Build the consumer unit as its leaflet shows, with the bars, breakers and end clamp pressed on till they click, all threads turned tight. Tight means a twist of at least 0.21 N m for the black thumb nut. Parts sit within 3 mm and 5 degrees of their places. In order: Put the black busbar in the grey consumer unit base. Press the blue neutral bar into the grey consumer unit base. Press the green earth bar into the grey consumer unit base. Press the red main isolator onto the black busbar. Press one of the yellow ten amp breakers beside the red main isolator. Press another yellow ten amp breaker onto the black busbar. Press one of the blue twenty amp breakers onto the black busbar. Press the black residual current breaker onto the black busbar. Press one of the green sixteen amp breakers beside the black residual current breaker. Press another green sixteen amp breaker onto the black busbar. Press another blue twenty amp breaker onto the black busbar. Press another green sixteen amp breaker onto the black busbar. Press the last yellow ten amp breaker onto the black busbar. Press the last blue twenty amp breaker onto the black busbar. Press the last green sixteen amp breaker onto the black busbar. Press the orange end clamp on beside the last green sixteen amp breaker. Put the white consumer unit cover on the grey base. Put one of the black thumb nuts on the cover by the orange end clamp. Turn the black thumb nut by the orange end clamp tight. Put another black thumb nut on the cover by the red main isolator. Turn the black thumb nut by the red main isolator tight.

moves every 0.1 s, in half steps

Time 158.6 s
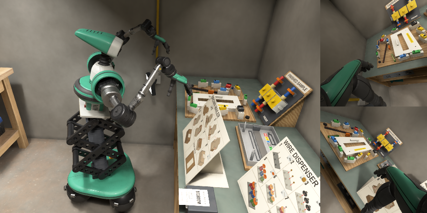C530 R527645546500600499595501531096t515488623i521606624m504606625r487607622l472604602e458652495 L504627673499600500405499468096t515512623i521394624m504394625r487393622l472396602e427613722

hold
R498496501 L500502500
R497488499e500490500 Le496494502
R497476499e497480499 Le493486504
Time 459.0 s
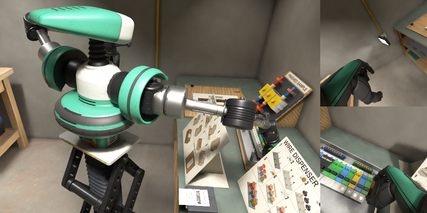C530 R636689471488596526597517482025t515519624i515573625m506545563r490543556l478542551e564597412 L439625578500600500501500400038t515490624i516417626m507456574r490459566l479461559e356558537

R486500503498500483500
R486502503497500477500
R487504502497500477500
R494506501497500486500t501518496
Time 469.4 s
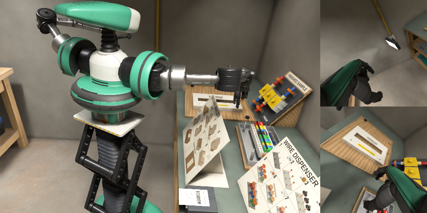C530 R613663554495597478522523595072t515504625i524590626m506590625r490541566l479539560e569591472 L433625622500600500508500400038t515490624i516417626m507456574r490459566l479461559e353557574

B533518508
B527516507
B521512505
B515508503
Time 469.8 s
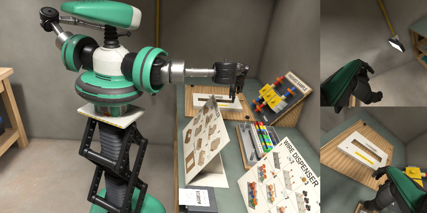C530 R612663571495597477520523595072t515504625i524590626m506590625r490541566l479539560e570591488 L431625635500600500510499400038t515490624i516417626m507456574r490459566l479461559e352558586

B508504502
B504502501
B506503502
B513506503
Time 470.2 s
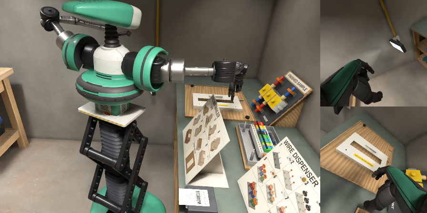C530 R612662574495597478519523595072t515504625i524590626m506590625r490541566l479539560e570591492 L430624637500600500510500401038t515490624i516417626m507456574r490459566l479461559e352558589

B520509505
B527512506
B532515508
B536517509
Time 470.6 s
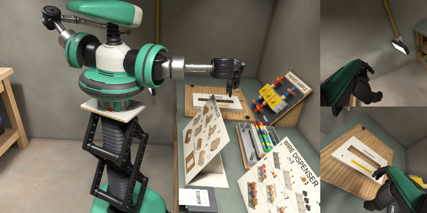C530 R611663588496597478518523596072t515504625i524590626m506590625r490541566l479539560e571591505 L429625648500600500512500401038t515490624i516417626m507456574r490459566l479461559e351557598

B539518509
B541519509
B542520510
B542520511
